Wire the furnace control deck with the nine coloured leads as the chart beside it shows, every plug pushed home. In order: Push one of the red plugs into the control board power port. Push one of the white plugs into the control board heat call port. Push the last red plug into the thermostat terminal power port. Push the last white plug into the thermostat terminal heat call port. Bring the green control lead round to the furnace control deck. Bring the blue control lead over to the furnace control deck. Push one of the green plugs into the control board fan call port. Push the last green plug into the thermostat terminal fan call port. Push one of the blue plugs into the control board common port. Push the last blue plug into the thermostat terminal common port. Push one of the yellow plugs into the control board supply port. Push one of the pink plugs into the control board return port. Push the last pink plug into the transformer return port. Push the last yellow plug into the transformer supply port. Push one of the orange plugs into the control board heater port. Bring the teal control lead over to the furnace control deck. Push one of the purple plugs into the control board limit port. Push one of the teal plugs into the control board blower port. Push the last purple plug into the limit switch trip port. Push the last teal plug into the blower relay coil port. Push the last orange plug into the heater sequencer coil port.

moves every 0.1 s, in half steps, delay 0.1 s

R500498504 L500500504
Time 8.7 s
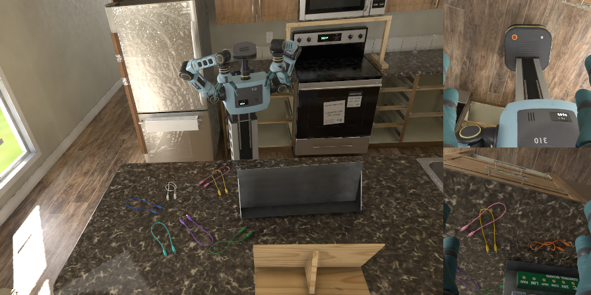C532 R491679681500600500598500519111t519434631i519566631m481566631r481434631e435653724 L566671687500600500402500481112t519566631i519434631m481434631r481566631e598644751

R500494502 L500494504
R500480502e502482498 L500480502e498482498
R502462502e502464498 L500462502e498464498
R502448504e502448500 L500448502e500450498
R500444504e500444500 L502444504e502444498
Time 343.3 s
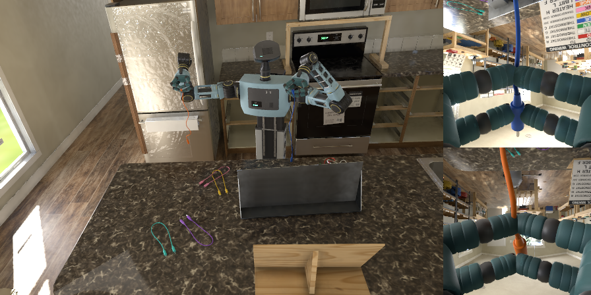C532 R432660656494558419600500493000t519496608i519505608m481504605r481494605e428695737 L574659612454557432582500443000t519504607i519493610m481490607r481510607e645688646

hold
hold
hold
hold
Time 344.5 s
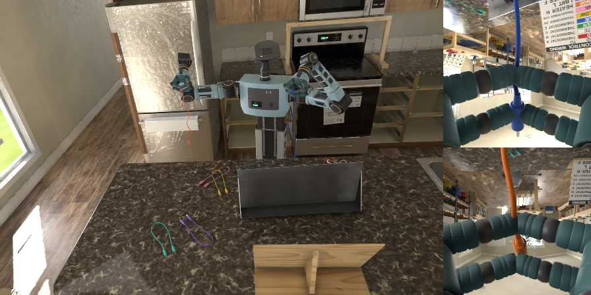C532 R432660656494558419600500493000t519496608i519505608m481504605r481494605e428695737 L574659612454557432582500443000t519504607i519494610m481490607r481510607e645688646

hold
hold
hold
hold
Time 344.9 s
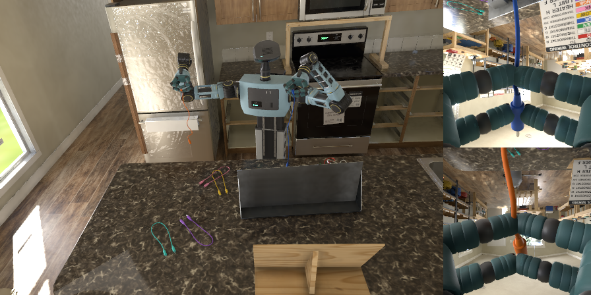C532 R432660656494558419600500493000t519496608i519505608m481504605r481494605e428695737 L574659612454557432582500443000t519504607i519494610m481490607r481510607e645688646

hold
hold
hold
hold
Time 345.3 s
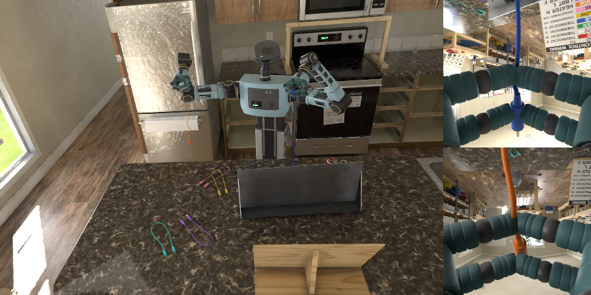C532 R432660656494558419600500493000t519496608i519505608m481504605r481494605e428695737 L574659612454557432582500443000t519504607i519494610m481490607r481510607e645688646

hold
hold
hold
hold
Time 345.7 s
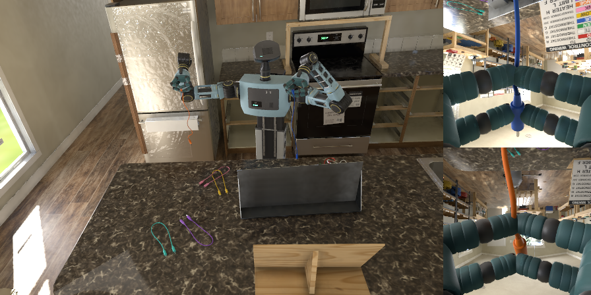C532 R432660656494558419600500493000t519496608i519505608m481504605r481494605e428695737 L574659612454557432582500443000t519504607i519494610m481490607r481510607e645688646

hold
hold
hold
hold
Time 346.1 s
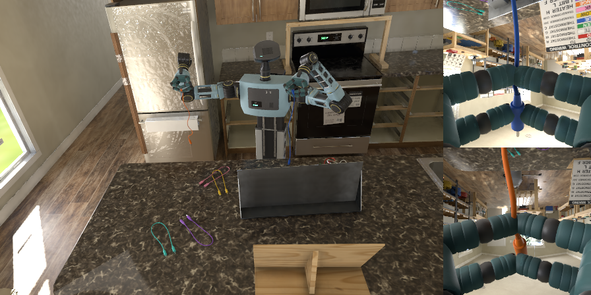C532 R432660656494558419600500493000t519496608i519505608m481504605r481494605e428695737 L574659612454557432582500443000t519504607i519494610m481490607r481510607e645688646

hold
hold
hold
hold
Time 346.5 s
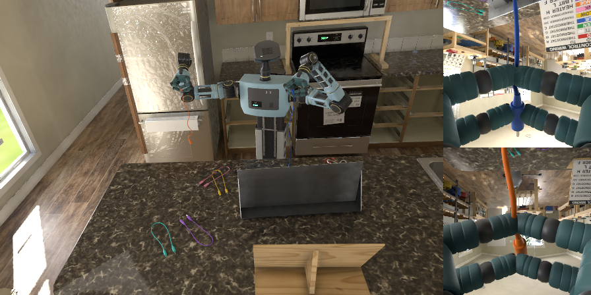C532 R432660656494558419600500493000t519496608i519505608m481504605r481494605e428695737 L574659612454557432582500443000t519504607i519494609m481490607r481510607e645688646

hold
hold
hold
hold
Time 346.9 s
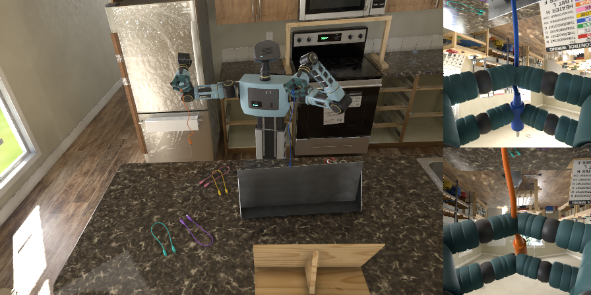C532 R432660656494558419600500493000t519496608i519505608m481504605r481494605e428695737 L574659612454557432582500443000t519504607i519494609m481490607r481510607e645688646

hold
hold
hold
hold
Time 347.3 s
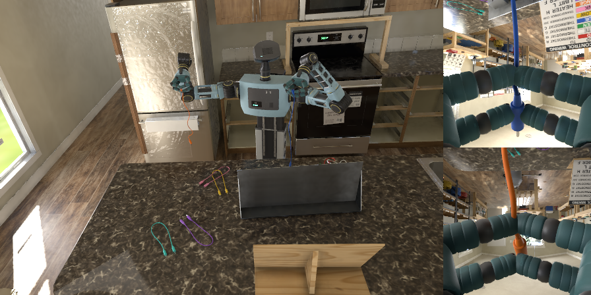C532 R432660656494558419600500493000t519496608i519505608m481504605r481494605e428695737 L574659612454557432582500443000t519504607i519494609m481490607r481510607e645688646

hold
hold
hold
hold
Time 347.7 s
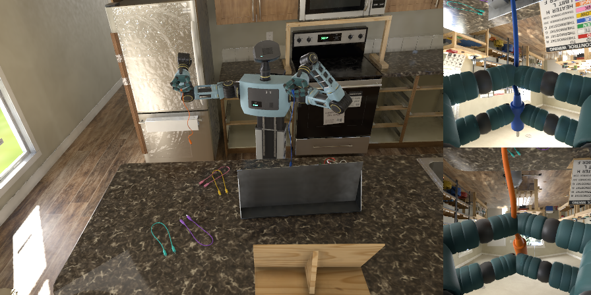C532 R432660656494558419600500493000t519496608i519505608m481504605r481494605e428695737 L574659612454557432582500443000t519504607i519494609m481490607r481510607e645688646

hold
hold
Li500520479
hold
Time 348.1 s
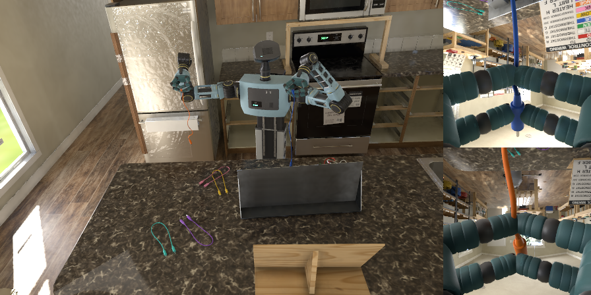C532 R432660656494558419600500493000t519496608i519505608m481504605r481494605e428695737 L574659612454557432582500443000t519504607i519494609m481490607r481510607e645688646

hold
hold
hold
hold
